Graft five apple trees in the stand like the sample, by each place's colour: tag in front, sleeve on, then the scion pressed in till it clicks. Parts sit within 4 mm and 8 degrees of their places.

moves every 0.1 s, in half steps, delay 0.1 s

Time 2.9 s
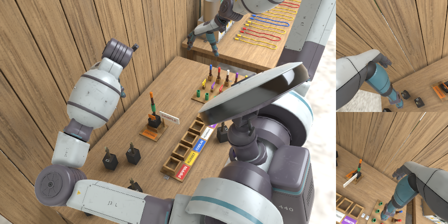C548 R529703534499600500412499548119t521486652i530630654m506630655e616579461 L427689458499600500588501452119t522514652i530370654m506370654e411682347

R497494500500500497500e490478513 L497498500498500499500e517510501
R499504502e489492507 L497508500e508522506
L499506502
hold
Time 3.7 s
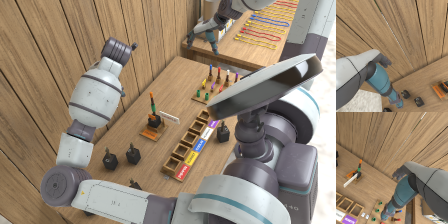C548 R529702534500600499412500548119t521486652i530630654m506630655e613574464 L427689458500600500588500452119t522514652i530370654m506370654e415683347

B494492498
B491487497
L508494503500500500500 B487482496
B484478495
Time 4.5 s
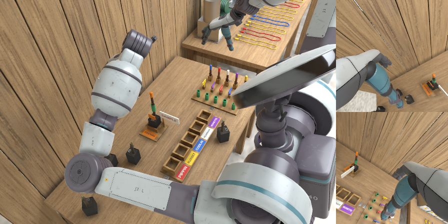C548 R553702543500600500413500550119t521486652i530630654m506630655e636574471 L448689470500600500586500450119t522514652i530370654m506370654e434683359

B473464493
B472463492
B472462491
B472462491
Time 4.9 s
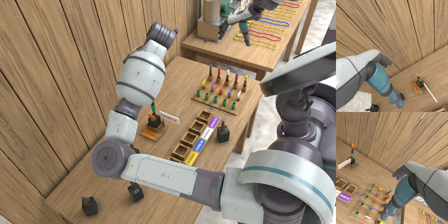C548 R576702552500600499415500552119t521486652i530630654m506630655e656574478 L470689481500600500585500447119t522514652i530370654m506370654e452683371

B472463492
B473464493
B474465493
B476468493
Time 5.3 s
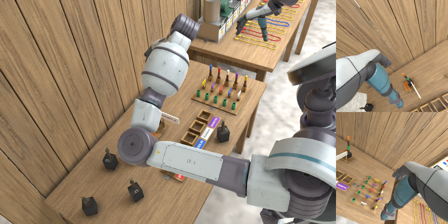C548 R598702559500600499416500554119t521486652i530630654m506630655e677574483 L490689491500600500584500446119t522514652i530370654m506370654e471683381

B478471493
B480473494
B483477495
B486481496
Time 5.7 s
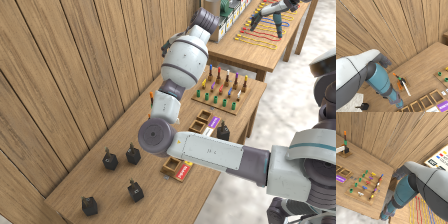C548 R614702564500600499417500555119t521486652i530630654m506630655e690574487 L505689498500600500583500444119t522514652i530370654m506370654e482683387

B489486496
B492490498
B496495499
hold
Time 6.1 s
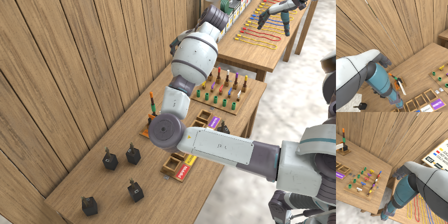C548 R622702567500600499417500556119t521486652i530630654m506630655e699574489 L513689501500600500582500443119t522514652i530370654m506370654e489683392

hold
hold
hold
hold
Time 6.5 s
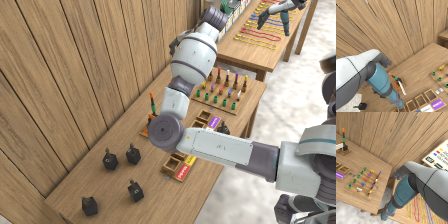C548 R621702566500600499417500556119t521486652i530630654m506630655e699574489 L512689501500600500582500443119t522514652i530370654m506370654e490683392

hold
hold
hold
hold
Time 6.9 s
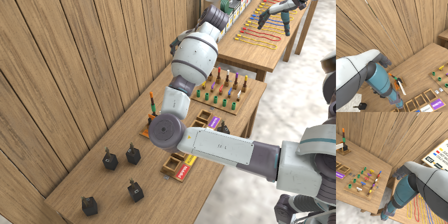C548 R622702566500600499417500556119t521486652i530630654m506630655e699574489 L513689501500600500582500443119t522514652i530370654m506370654e490683392

hold
R498500503502500501500
R497502508503500502500
R493502512503500505500
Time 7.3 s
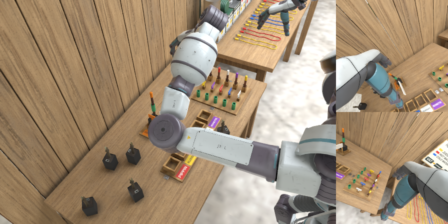C548 R621702567499600501417499556119t521486652i530630654m506630655e700574489 L512689501500600500582500443119t522514652i530370654m506370654e490683392

R489504517505502507500
R486506522509502507500e512516517
R483506528511502509500
R483508532511504509500
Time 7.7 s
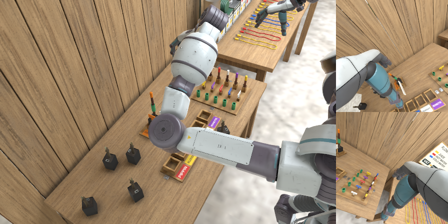C548 R619703571495600505418493557119t521486652i530630654m506630655e702577492 L512689501500600500582500443119t522514652i530370654m506370654e490683392

R483510535513506510500
R485512539513508510500
R487514543514510508500e530544533
R488518544515512507500
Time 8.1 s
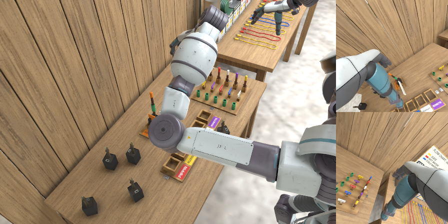C548 R615705579489598514422482560119t521486652i530630654m506630655e707584498 L512689501500600500582500443119t522514652i530370654m506370654e490683392

R494524543515514504500
R497526543513514503500e536562541
R498530542510514500500e539570544
R502534540508516496500e537576544
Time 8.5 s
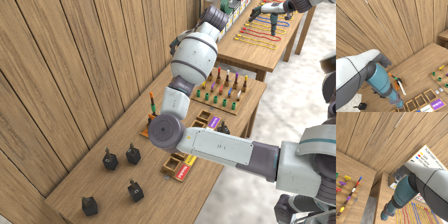C548 R613711590489596525429474566119t521486652i530630654m506630655e715598508 L512689501500600500582500443119t522514652i530370654m506370654e490683392

R506540535505516491500e531578542
R505544529501514488500e529582541
R503544522498510486500e526586541
R502544514494506482500e523586538
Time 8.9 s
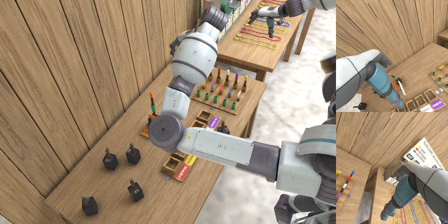C548 R615719597497596527434478572119t521486652i530630654m506630655e719611515 L512689501500600500582500443119t522514652i530370654m506370654e490683392

R498544503489502481500e519588538
R493544492485498483500e513588535
R487538485481492482500e508584532
R483536476477486484500e502582530
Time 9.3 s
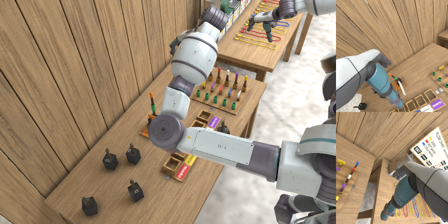C548 R614728596510598518433493573119t521486652i530630654m506630655e723629523 L512689501500600500582500443119t522514652i530370654m506370654e490683392

R479534466475482486500e499582527
R475528460473478489500e499582524
R470524454472472491500e493584525
R468518450471468495500e491576521
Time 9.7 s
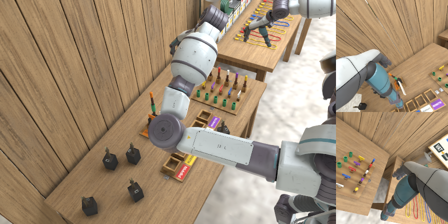C548 R609736586519598499421516559119t521486652i530630654m506630655e723651530 L512689501500600500582500443119t522514652i530370654m506370654e490683392

R466510446471466498500e488572519
R466506443473464502500e485576516
R466500443472462506500e483572515
R466492446474460510500
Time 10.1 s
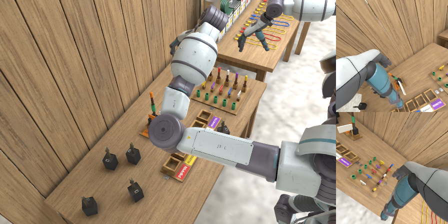C548 R601737574520597485408524532119t521486652i530630654m506630655e720666534 L512689501500600500582500443119t522514652i530370654m506370654e490683392

R469488448477460510500
R471488452479464511500
R472484455480466515500
R474482462483468515500e478548508
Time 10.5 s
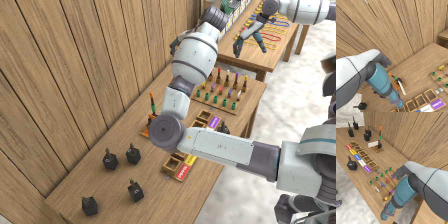C548 R595734564517596476402519505119t521486652i530630654m506630655e717675536 L512689501500600500582500443119t522514652i530370654m506370654e490683392

R480482467486470515500e479548507
R483484469486474515500
R487484475489478511500
R489486481491484511500
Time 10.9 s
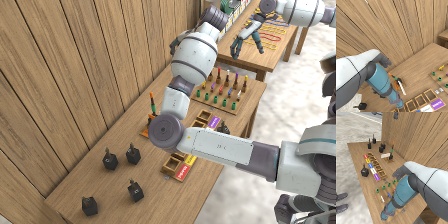C548 R591730556512595470402506480119t521486652i530630654m506630655e712686537 L512689501500600500582500443119t522514652i530370654m506370654e490683392

R491490485493488509500
R495492491495492506500
R497498495498494503500
hold
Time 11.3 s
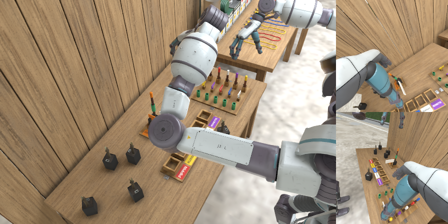C548 R589728553509594467404500473119t521486652i530630654m506630655e711688537 L512689501500600500582500443119t522514652i530370654m506370654e490683392

hold
hold
L492504491500498500500t500498501i500502501m500502500e492486481
L482510481501496498500t500496501i500505501m500505500e481470460
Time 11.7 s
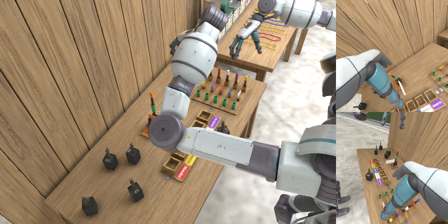C548 R589728553509594467404500473119t521486652i530630654m506630655e711689538 L512689501500600500583500443119t522514652i530370654m506370654e490683392

L464518462504494498500i500504501e470454428
R500500497 L446532442504490498500t500495501i500505500m500505500e464454403
L431536423505486497500t500495501i500502500m500501500e468482391
L423544414507484495500t500485503i500508502m500504501e476520387
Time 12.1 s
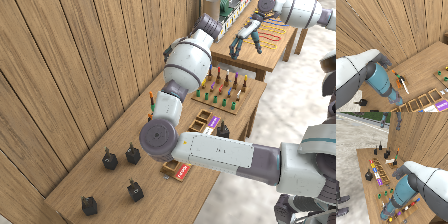C548 R589728553509594467404499473119t521486652i530630654m506630655e711688537 L501695490501600502587500450110t522507653i530377655m506376654e483675372

L419548411507484495500t500499500i500501500m500501500e484536388
L420548414505484497500t500492501i500506501m500504500e488536389
L420548414505484497500t500506499i500496499m500500499e494534391
L420546414507484498500t500505499i500497499e500532393
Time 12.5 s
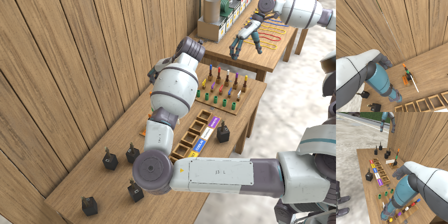C548 R589728553509594467404500473119t521486652i530630654m506630655e711688537 L484706471504600508592500460100t522500655i530381656m506379654e480682348

L421544413507484498500m500499500e505528392
L422548411504484498500e511532399
L423546414506484499500e516536406
L423546417506484499500
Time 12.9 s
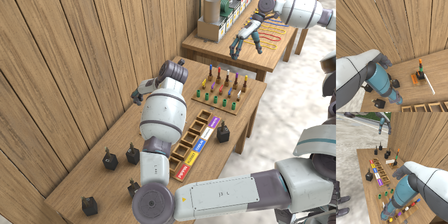C548 R589728553509594467404499473119t521486652i530630654m506630655e711688537 L469714455504599512595500470108t522507654i530378655m506377654e481687331

L423546417506484499500
L423546414506484499500
L422548411507484498500e528508413
L419546411507484498500e530502417
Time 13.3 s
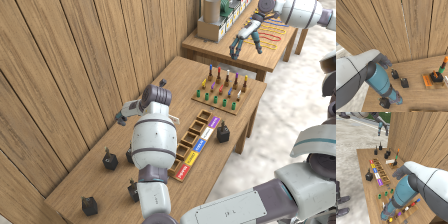C548 R589728553509594467404499473119t521486652i530630654m506630655e711688537 L453724438503599517598500481108t522507654i530378654m506377654e485693312

L421546413507484501500e529502424
L423550414507484501500e529504434
L421550413507484501500e529502437
L421542413506484502500e529498444
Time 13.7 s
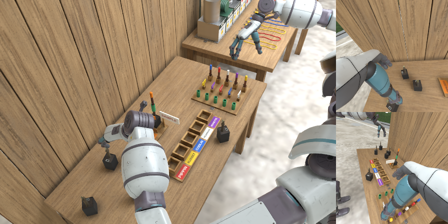C548 R589728553509594467404500473119t521486652i530630654m506630655e711689537 L435734419502597522600499493108t522507653i530378654m506378654e491694296

L422548411506484502500e527500450
L423548414507482501500e525500456
L423548414507482501500e522500462
L423546414508482503500
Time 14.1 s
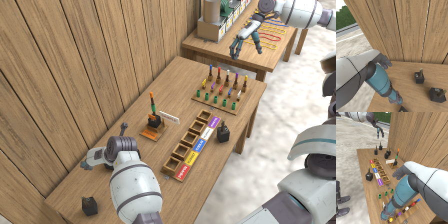C548 R589728553509594467404500473119t521486652i530630654m506630655e711689537 L418744401499596527600499505108t522507653i530378654m506378654e497693285

L423548414508484503500
L424550412506484502500
L427550418506482502500
L434552428506482502500e506506492
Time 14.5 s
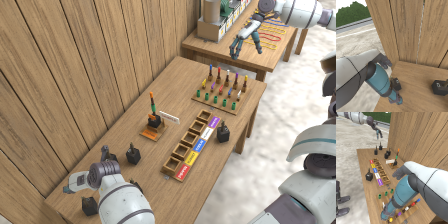C548 R589728553509594467404500473119t521486652i530630654m506630655e711688537 L401754383495595531599500517108t522507653i530378654m506378654e501694279

L454548449504490501500
L471540469502496501500
L487528487
L497518498
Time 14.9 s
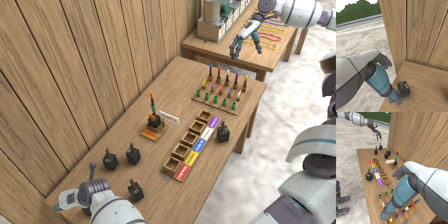C548 R589728553509594467404500473119t521486652i530630654m506630655e711689538 L392764373493594534597499523108t522507653i530378654m506378654e502697278

L502508501
L502504501
hold
hold
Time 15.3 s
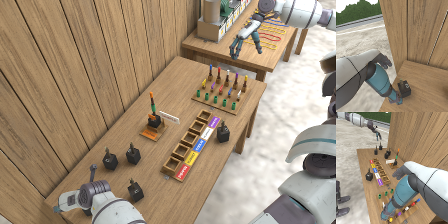C548 R589728553509594467404500473119t521486652i530630654m506630655e711689538 L392766373492594533597500523108t522507653i530378654m506378654e502697278

hold
L499514504t500498500i500504500m500503500
L500530510t500494500i500507500m500507500
L501556518t500491500i500510500m500510500
L497576526t500490500i500510500m500511500
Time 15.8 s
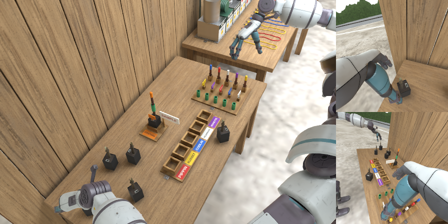C548 R589728553509594467404500473119t521486652i530630654m506630655e711689538 L392769374492594533597500523103t522504654i530382655m506380654e501698279

L495590529499498502500t500490500i500511500m500511500
L494586531t500490500i500511500m500511500e489538543
L496572525t500490500i500511500m500511500
L495550519t500491500i500511500m500511500
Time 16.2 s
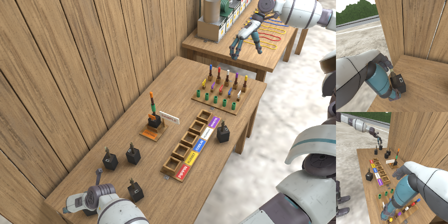C548 R589728553509594467404500473119t521486652i530630654m506630655e711689538 L391786380492594533597500524077t522492654i530395655m506394654e500707287

L499540512500500500500t500491500i500511500m500511500
L498526509t500491500i500511500m500512500
L499512504t500491500i500505500m500505500
Lt500490500i500505500m500505500
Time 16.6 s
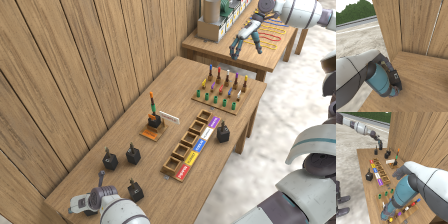C548 R589728553509594467404500473119t521486652i530630654m506630655e711688537 L390795383492594533597500524049t522480654i530410655m506409655e499712292

L500500500t500498499m500501499
Lt500491498i500509498m500505499
L500498500t501482496i500514497m500507498
L500486500t501478496i500514497m500507498
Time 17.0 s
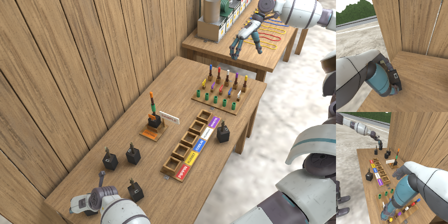C548 R589728553509594467404500473119t521486652i530630654m506630655e711688537 L391795383492594533597500524046t521478653i530412654m506411654e499712292

L502470504t502476495i500516496m500510498
L510448516500502500500
L524432534500510500500
L532428550500534500500e494464485
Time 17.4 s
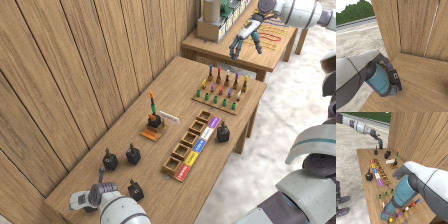C548 R589728553509594467404500473119t521486652i530630654m506630655e711688537 L392788386492594533597500523044t521477653i530413654m506412655e499710291

L539436564498562499500e491460488
L546436577498574499500e490464497
L555432586501576498500e485470509
L556436584503574500500e481468518
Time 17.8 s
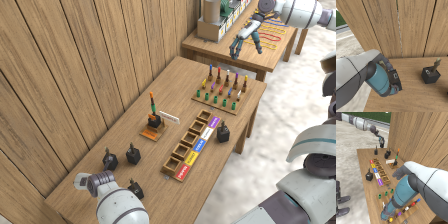C548 R589728553509594467404500473119t521486652i530630654m506630655e711689537 L402774400506594532598500480044t521477653i530413654m506412655e497703289

L555446579503572500500
L565454579501566498500
L581464581501564498500
L598478579501566498500
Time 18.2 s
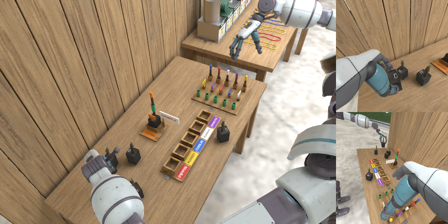C548 R589728553509594467404500473119t521486652i530630654m506630655e711689538 L416763416521594525576500435044t521477653i530413654m506412655e493699294

L609490575501568498500e485516545
L617502568500568497500e487518546
L618508560500564497500e489522543
L616520543500568497500e491528544
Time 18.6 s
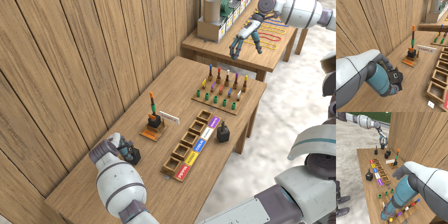C548 R589728553509594467404500473119t521486652i530630654m506630655e711689537 L440762431531594512537500407044t521477653i530413654m506412655e491702302

L613524530501572498500e492528549
L615528522500576497500e494528553
L620536518500576497500e494528556
L613540515500572497500e494530559
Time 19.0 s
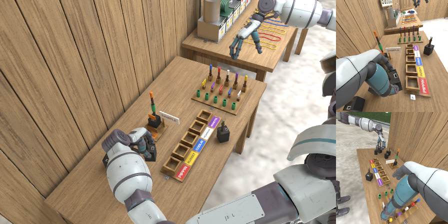C548 R589728553509594467404500473119t521486652i530630654m506630655e711689537 L468768436532594493478500402044t521477653i530413654m506412655e489709314

L594536513500566497500e494526559
L569534509500544497500
L549536505
L527528501498504499500
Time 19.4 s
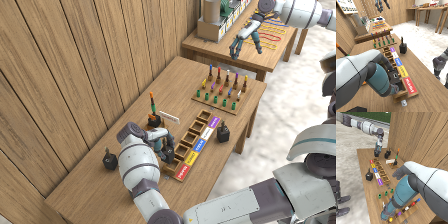C548 R589728554509594467404500473119t521486652i530630654m506630655e711689538 L484776437529594483448500414044t521477653i530413654m506412655e489714322

L511518499
L501510498
L500508500
hold
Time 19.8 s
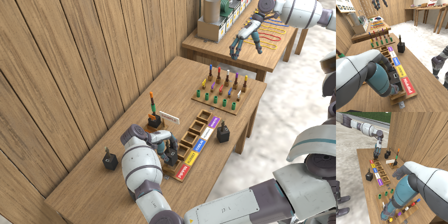C548 R589728553509594467404500473119t521486652i530630654m506630655e711689537 L485779437529594482448500415044t521477653i530413654m506412655e489715322

hold
hold
L504506501502500501500
L508516503
L506530502t503476496m500510497
